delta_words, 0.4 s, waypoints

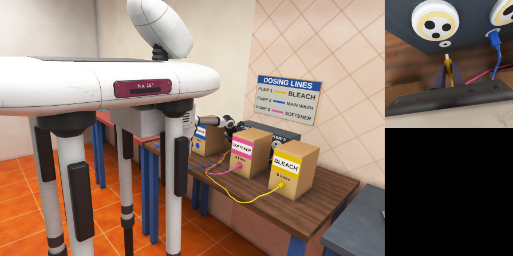R 323 558 1445, 44 81 40, 67 1 -74, 16. Base. Camera 624, 1 30 95, 100 -5 0

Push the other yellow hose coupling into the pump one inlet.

R right 2 down 1 away 3 ccw 1 close 16 B500500500
